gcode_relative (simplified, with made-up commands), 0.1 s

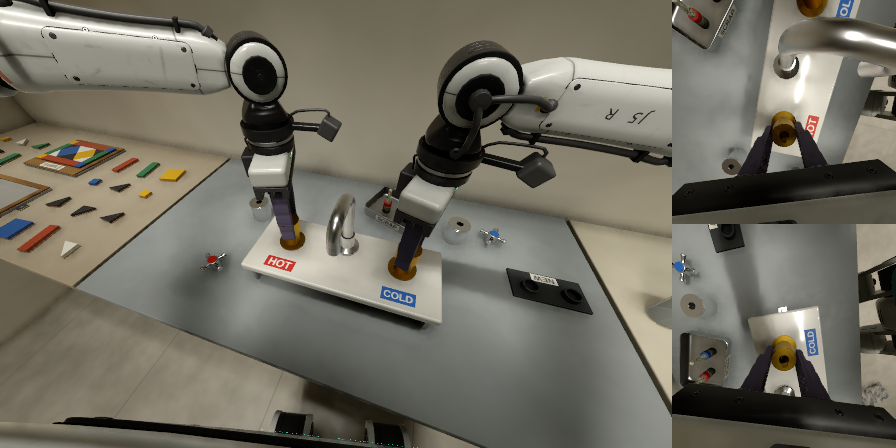R 395 -101 121, 0 0 -100, -85 52 0, 40. L 445 124 121, 0 0 -100, -99 -14 0, 40. Base. Camera 150 7 443, 69 6 -73, 9 -100 0

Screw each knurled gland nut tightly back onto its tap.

T1 G91 G1 X0.1 Y0.4 Z-2.3 A0.0 B0.0 C0.0 S26.1
T2 G91 G1 X0.1 Y0.0 Z-2.3 A0.0 B0.0 C0.0 S26.9
